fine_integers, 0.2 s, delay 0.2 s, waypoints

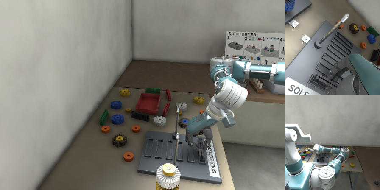R 466 -5 57, -23 -4 -97, 97 -9 -22, 11, tips 14 33 124, 24 58 125, 6 59 125, -10 42 56, -22 41 51. Base. Camera 598 567 538, 12 -88 -45, -99 -14 1
46629,-455,5748,-22145,-20279,3023,1116,1382,3259,12403,2373,5814,12550,605,5937,12519,-1037,4197,5637,-2185,4148,5118,0,0,0

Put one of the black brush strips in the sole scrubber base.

46894,-685,5533,-22120,-20185,2281,0,1658,4721,11949,2275,5042,12329,547,5362,12220,-964,4147,5686,-2117,4059,5182,-18,-20,-3
